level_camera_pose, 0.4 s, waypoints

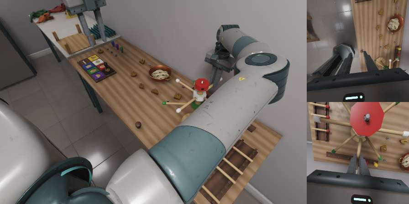R 277 562 623, -1 100 -1, -65 0 76, 11. L -242 305 629, 0 100 0, 76 0 65, 44. Base. Camera 803, -4 74 67, 100 5 0
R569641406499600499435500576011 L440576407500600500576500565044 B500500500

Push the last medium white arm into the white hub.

R569641405499600499435500576000
